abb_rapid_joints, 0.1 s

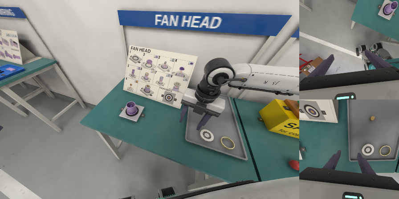R joints 94 61 -93 127 -88 89 -75, 362 -238 872, 1 1 -100, -64 -77 -1, 67. L joints 9 123 17 117 131 -96 32, 304 356 1085, 0 0 -100, 0 -100 0, 128. Torso joints 299. Base. Head -10 45. Camera 150 -14 1271, 70 -12 -71, -17 -99 0
T_ROB_R: MoveAbsJ [94.3,61.3,-93.4,126.6,-88.3,88.6,-74.9], vmax, fine, tool0;
T_ROB_R: g_MoveTo 67.4;
T_ROB_L: MoveAbsJ [8.7,122.6,17.3,116.6,131.0,-96.4,31.6], vmax, fine, tool0;
T_ROB_L: g_MoveTo 128.0;
Set_torso [299.4];
Set_base [0.0,0.0,0.0];
Set_head [-9.9,45.0];

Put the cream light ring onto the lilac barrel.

T_ROB_R: MoveAbsJ [93.2,72.3,-93.6,131.4,-89.6,89.0,-81.1], vmax, fine, tool0;
T_ROB_L: MoveAbsJ [8.6,122.6,17.3,116.6,131.0,-96.4,31.6], vmax, fine, tool0;
